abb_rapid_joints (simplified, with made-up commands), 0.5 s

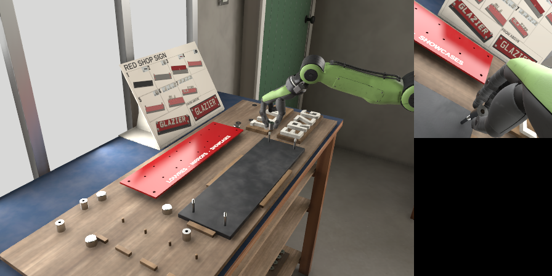R joints 49 18 52 -67 20, 708 -374 91, 0 0 -100, 87 -49 0, 10, tips 15 32 125, 24 57 125, 6 57 125, -10 43 56. Torso joints 739. Base. Camera 808 713 579, 9 -89 -45, -99 -11 1
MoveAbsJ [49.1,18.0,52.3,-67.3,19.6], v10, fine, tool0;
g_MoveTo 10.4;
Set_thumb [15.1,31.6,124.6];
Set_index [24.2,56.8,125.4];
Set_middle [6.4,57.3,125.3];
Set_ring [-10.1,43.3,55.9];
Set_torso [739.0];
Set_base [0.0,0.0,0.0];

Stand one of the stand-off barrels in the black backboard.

MoveAbsJ [49.4,17.6,49.7,-64.9,19.0], v30, fine, tool0;
g_MoveTo 0.0;
Set_thumb [17.1,40.5,122.4];
Set_index [22.6,50.1,122.9];
Set_middle [6.3,55.9,124.8];
Set_ring [-10.1,43.4,56.0];
